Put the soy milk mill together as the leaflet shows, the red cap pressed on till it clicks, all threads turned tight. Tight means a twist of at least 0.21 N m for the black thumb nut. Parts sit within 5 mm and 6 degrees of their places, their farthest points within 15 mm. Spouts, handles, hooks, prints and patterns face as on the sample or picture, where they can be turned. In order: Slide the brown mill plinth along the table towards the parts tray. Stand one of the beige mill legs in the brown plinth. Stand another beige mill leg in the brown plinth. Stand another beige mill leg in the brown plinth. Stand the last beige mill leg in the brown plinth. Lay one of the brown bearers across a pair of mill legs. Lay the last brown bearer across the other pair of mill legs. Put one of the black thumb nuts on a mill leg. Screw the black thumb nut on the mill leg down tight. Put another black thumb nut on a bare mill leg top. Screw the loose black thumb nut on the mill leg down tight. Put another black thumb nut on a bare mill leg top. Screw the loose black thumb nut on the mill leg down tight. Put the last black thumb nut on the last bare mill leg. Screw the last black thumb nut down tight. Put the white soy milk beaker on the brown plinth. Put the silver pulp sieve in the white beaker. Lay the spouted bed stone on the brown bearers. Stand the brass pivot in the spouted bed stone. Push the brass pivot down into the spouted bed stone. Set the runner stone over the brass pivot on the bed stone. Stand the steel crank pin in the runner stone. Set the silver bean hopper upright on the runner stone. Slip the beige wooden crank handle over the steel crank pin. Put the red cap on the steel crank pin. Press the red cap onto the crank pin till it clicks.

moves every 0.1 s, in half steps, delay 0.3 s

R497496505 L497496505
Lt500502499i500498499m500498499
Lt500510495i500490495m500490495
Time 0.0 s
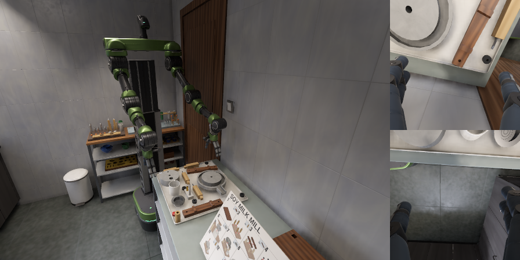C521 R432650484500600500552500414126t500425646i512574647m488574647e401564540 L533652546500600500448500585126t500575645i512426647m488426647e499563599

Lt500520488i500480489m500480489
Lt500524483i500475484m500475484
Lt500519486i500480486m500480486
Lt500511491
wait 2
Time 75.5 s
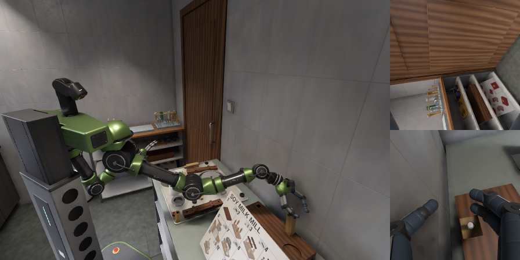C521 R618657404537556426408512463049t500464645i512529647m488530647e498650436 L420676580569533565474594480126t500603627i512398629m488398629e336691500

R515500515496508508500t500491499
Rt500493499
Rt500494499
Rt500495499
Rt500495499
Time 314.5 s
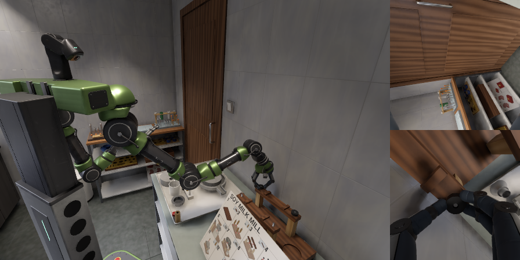C521 R590656450500600501407499536019t500480644i512515646m488517646e495625435 L428636564567533567474594480126t500603627i512398629m488398629e345652481

R496500498498628500500t500513496i500491497m500489497
R496498498498606500500t500506498i500495498m500494498
R496496496498570498500t500499500i500499500m500499500
R498496496500510500500t500498500i500501500m500501500
R498496498500448500500t500497500i500503500m500503500
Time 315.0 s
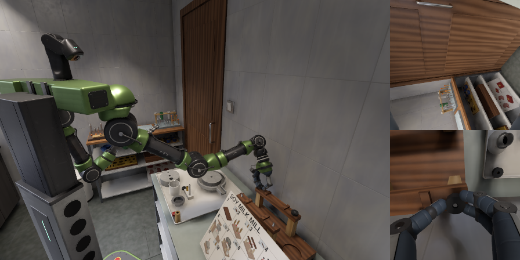C521 R590656450499600500474499597019t500480644i512515646m488517646e505610441 L428637564567533567474594480126t500603627i512398629m488398629e345652481

R498498498500402500500t500497500i500503500m500503500
R498498500500380498500
R498496500500374498500t500501500
R498496500500374498500t500501500i500505500m500502500
R498498498500374498500i500504500m500501500
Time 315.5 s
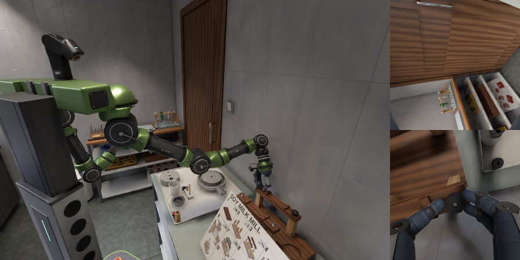C521 R590656450499600500451499587027t500475644i512518646m488521646e501616439 L428637564567533567474594480126t500603627i512398629m488398629e345652481

R498498498500374498500t500501501
R498498498500394498500t500502501i500498500m500497500
R498496500500430498500t500500501i500497501
R498496500502488498500t500507498i500495499m500494499
R496498500502550500500t500519492i500486495m500486495
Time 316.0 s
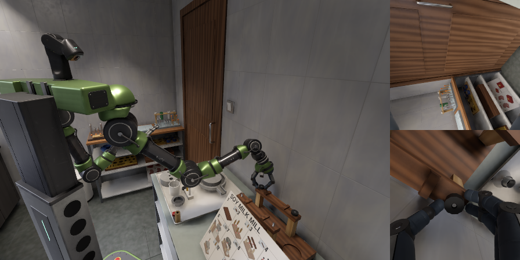C521 R590656450500600500402500521029t500476645i512522646m488522646e493627433 L428637564567533567474594480126t500603627i512398629m488398629e345652481

R496500498500598500500t500530484i500478490m500478490
R496498498500620500500t500523489i500483493m500482493
R496496498498628500500
R496496498498628500500t500523489i500480492m500481492
R496498498498628500500t500524488i500480491m500480491
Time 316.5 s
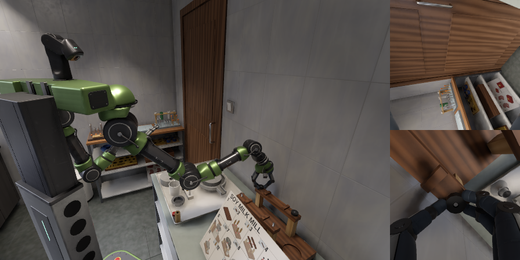C521 R590656450500600500406499535019t500481643i512518645m488517645e495625435 L428637564567533567474594480126t500603627i512398629m488398629e345652481

R496498498498628500500
R496496498498608500500t500513495i500489496m500489496
R496494498498570500500t500500501i500500501m500500501
R498494498498512500500t500499500i500502500m500502500
R498496498500448500500t500498500i500502500m500502500
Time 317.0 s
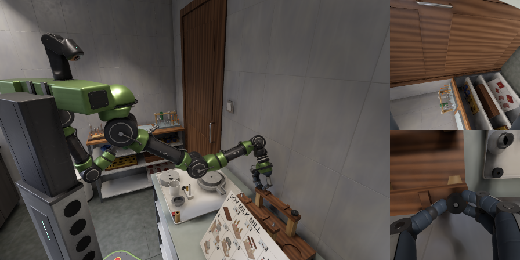C521 R590656450500600501473499596019t500481643i512517645m488517645e505610441 L428637564567533567474594480126t500603627i512398629m488398629e345652481

R498496498500402500500
R496496498500380498500
R498496498500374498500
R498498498500374498500
R498498500500372498500t500498502i500503501m500503501
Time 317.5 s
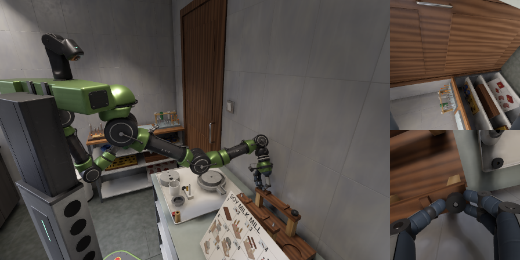C521 R590656450499600500459499591024t500478644i512520645m488520645e501616439 L428637564567533567474594480126t500603627i512398629m488398629e345652481

R498498500500374498500t500498502m500504501
R498498498500394498500t500502500i500498500m500498500
R498496498500432498500t500518493i500485496m500485496
R498496498502490498500t500531484i500475490m500474490
R496498500502550500500t500532482i500475489m500474488
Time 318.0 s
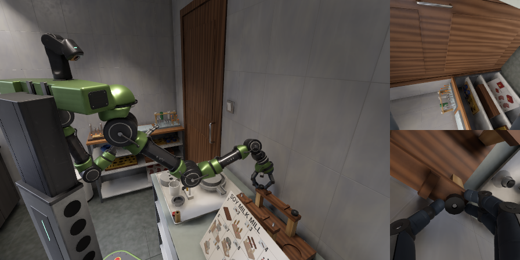C521 R590656450499600500402499521029t500476645i512522646m488522646e493627433 L428637564567533567474594480126t500603627i512398629m488398629e345652481

R496498500500596500500t500526487i500480492m500476490
R496496500500620500500t500525489i500481493
R496496500498628500500t500527487i500480492m500474489
R496498498498630498500m500475489
R498498498498630500500t500526487i500482492m500476490
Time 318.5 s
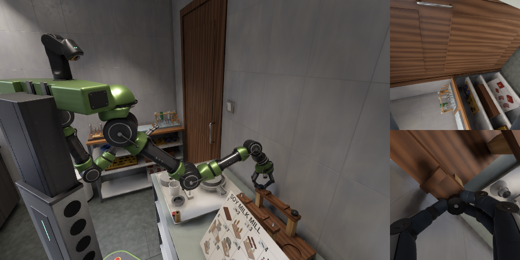C521 R590656450499600501406499535018t500482643i512515645m488518645e495625435 L428636564567533567474594480126t500603627i512398629m488398629e345652481

R496498498498628500500t500524489i500483493m500478491
R496496496498606500500t500513495i500491497m500488496
R496496496496570500500t500501500i500499500m500499500
R498496496498512500500t500499500i500501500m500501500
R498496498500450500500t500498500i500502500m500502500
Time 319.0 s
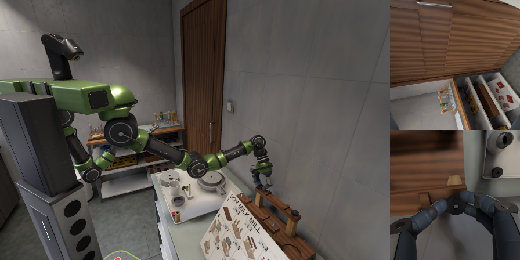C521 R590656450500600501473499596018t500482643i512515645m488518645e505611441 L428637564567533567474594480126t500603627i512398629m488398629e345652481

R498496498500402500500
R498496498500380498500
R498496498500374498500
R498498500500374498500
R498498500500372498500t500502499i500499499m500498499
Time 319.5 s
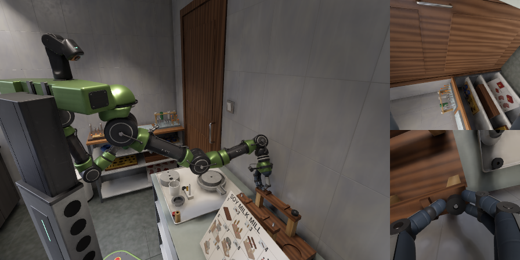C521 R590656450499600500451499587024t500478644i512518645m488521646e501616439 L428637564567533567474594480126t500603627i512398629m488398629e345652481

R498498500500372498500i500499500m500499500
R498496498500394498500t500499501i500501501
R498496500500432498500t500510498i500493499m500492498
R498496498500490498500t500520493i500485495m500483495
R496500498500550500500t500520491i500484494m500483494
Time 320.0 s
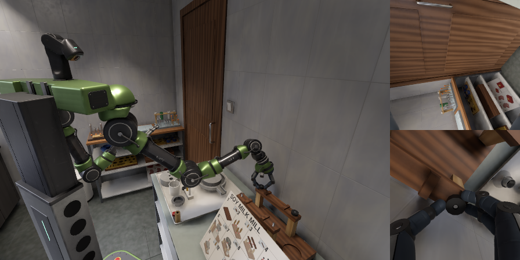C521 R590656450499600500402499521023t500479643i512517645m488521645e493627433 L428637564567533567474594480126t500603627i512398629m488398629e345652481

R496500498500596500500t500519491m500483493
R496500500500620500500t500516493i500489495m500484494
R496498500500628500500t500517493i500488495m500483494
R496498498498628500500t500520491i500486494m500481493
R498500498498628500500t500522490i500484493m500479492
